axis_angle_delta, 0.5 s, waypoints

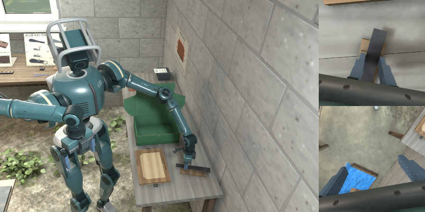R 388 -284 1248, 0 0 -100, 0 100 0, 110. L 554 314 808, 0 0 -100, -51 86 0, 28. Base. Camera 1055 -710 2064, -47 66 -59, 79 61 6

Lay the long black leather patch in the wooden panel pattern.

right position: 0.0 0.0 0.1
left position: 0.0 0.0 2.6; rotation: -0.41 0.91 -0.08 0.2; gripper: 2.3
base: 0.0 0.0 0.0
